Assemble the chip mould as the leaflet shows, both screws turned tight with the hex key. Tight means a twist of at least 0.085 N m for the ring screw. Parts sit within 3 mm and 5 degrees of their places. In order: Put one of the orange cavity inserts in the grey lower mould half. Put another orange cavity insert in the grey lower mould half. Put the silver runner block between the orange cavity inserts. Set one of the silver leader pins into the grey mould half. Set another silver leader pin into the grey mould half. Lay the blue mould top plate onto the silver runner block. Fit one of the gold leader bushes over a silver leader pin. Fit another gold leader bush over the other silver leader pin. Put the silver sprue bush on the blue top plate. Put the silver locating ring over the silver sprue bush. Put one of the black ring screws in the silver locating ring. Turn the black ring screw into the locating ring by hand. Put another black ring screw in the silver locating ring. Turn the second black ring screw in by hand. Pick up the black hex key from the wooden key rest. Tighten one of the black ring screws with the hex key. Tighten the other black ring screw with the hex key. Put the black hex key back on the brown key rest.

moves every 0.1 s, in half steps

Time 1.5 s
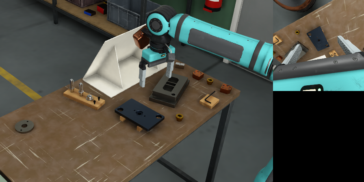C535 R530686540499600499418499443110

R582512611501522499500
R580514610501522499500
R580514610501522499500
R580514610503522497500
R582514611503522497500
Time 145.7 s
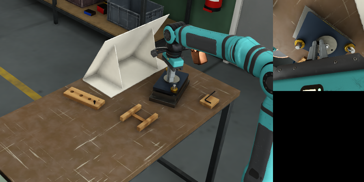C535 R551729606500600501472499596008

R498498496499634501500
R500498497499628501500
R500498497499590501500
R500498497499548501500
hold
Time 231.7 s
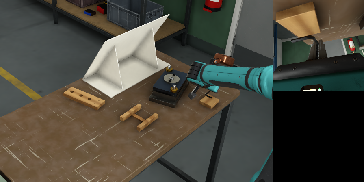C535 R602740607547568557423500563004

R506532497
R503526500
R501518499
R501508499
hold
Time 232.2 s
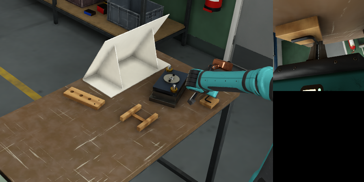C535 R602745607548566558423501564004

hold
hold
R501498499500500500510
hold
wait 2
R499492499
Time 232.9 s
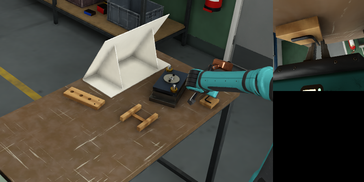C535 R602745607548566558423501564014

R499480499
R499460499501494501500
R501436499501486501500
R501414496503476500540
R500398492501470499540
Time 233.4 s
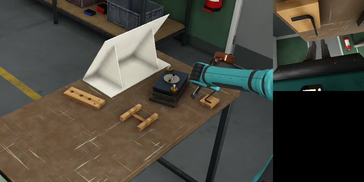C535 R602734607543565562418500557027

R498390482501466499540
R501390467501464499540
R505406449503464500540
R510428429503466500533
R511460425501470501500
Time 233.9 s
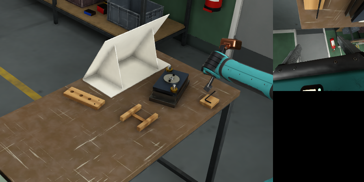C535 R602714598526565572406501534110

R510488438501476501500
R505506460500484500500
R504510482500492500500
hold
hold
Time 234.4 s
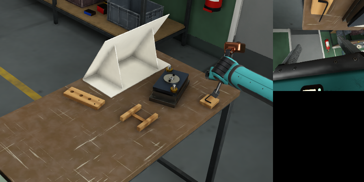C535 R603714591519564574403500525110

hold
hold
hold
hold
R501500501
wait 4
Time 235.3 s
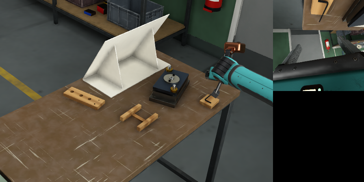C535 R604715591519564574403500525110

hold
hold
hold
hold
hold
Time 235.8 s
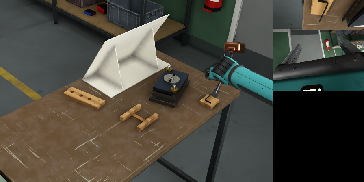C535 R604715591519564574403500525110

done
